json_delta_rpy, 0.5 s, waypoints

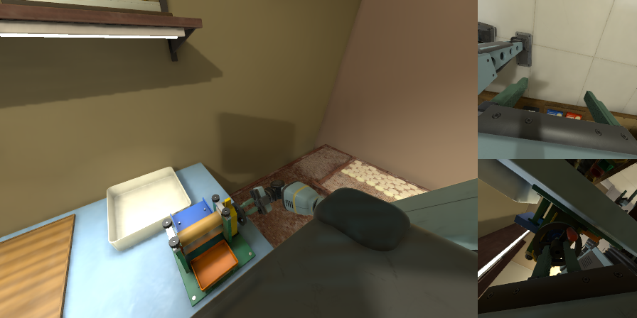R 420 -288 891, -2 100 0, -69 -1 -72, 24. L 13 323 417, -1 0 -100, 2 100 0, 110. Base. Camera 101 -49 1447, 67 -46 -59, -57 -82 0

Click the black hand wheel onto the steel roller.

{"right": {"position": {"x": -0.4, "y": 9.2, "z": 0.5}, "rotation": {"roll": 0.1, "pitch": -0.7, "yaw": -0.5}, "grip": 0.00}, "base": {"forward": 0.0, "left": 0.2, "turn_left": 0.0}}
